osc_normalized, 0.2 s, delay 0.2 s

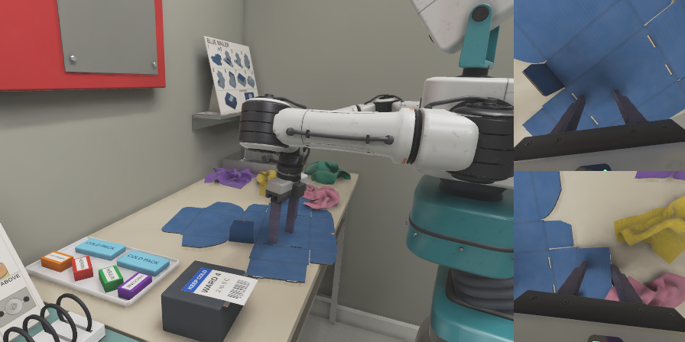R 573 -258 23, 7 10 -99, 14 -99 -9, 60. L 452 13 16, 7 -1 -100, -12 -99 0, 70. Base. Camera 74 784 429, 50 -83 -27, -85 -52 3

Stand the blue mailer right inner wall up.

[-0.026, 0.060, 0.105, 0.000, 0.000, 0.000, 0.07, 0.000, 0.000, 0.000, 0.000, 0.000, 0.000, -0.10, 0.000, 0.000, 0.000]
